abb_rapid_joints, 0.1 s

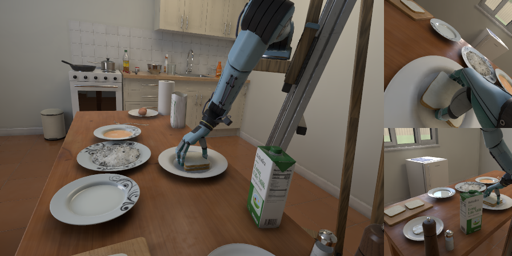R joints -93 87 -27 133 -2 -69 53, 379 272 22, -7 7 -100, 66 75 1, 81, tips 15 -1 124, 21 95 126, 4 95 125, -13 93 121, -28 93 108. Torso joints 819. Camera 110 975 401, 36 -88 -31, -91 -40 8
MoveAbsJ [-92.9,86.6,-26.7,133.1,-2.5,-69.4,53.0], vmax, fine, tool0;
g_MoveTo 81.1;
Set_thumb [15.3,-0.8,124.4];
Set_index [20.8,95.2,125.5];
Set_middle [4.0,95.4,125.1];
Set_ring [-12.7,92.8,121.2];
Set_little [-27.6,92.8,107.6];
Set_torso [819.4];

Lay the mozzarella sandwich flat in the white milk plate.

MoveAbsJ [-92.9,86.0,-26.8,133.6,-2.8,-69.4,53.0], vmax, fine, tool0;
g_MoveTo 60.5;
Set_thumb [15.3,12.2,125.4];
Set_index [20.9,89.0,126.0];
Set_middle [4.0,91.8,125.2];
Set_ring [-12.6,90.4,121.3];
Set_little [-27.7,92.0,107.6];
